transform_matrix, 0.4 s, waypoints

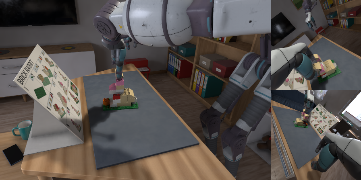R 510 -437 180, 0 0 -100, 85 52 0, 25, tips 21 27 153, 22 89 155, 9 54 92. L 700 -21 186, -1 -3 -100, 19 98 -3, 12, tips 21 -35 153, 23 -81 155, 9 -55 79. Camera 864 662 471, -29 -84 -47, -95 32 1
right matrix: -0.524 0.852 0.000 0.510 0.852 0.524 0.002 -0.437 0.002 0.001 -1.000 0.180; gripper: 0.025; thumb: 0.021 0.027 0.153; index: 0.022 0.089 0.155; middle: 0.009 0.054 0.092
left matrix: -0.982 0.188 -0.010 0.700 0.188 0.982 -0.027 -0.021 0.004 -0.029 -1.000 0.186; gripper: 0.012; thumb: 0.021 -0.035 0.153; index: 0.023 -0.081 0.155; middle: 0.009 -0.055 0.079

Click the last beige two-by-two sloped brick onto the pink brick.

right gripper: 0.024; middle: 0.009 0.055 0.092
left matrix: -0.980 0.196 -0.007 0.697 0.197 0.980 -0.036 -0.023 0.000 -0.037 -0.999 0.176; gripper: 0.000; thumb: 0.023 -0.056 0.147; index: 0.026 -0.061 0.149
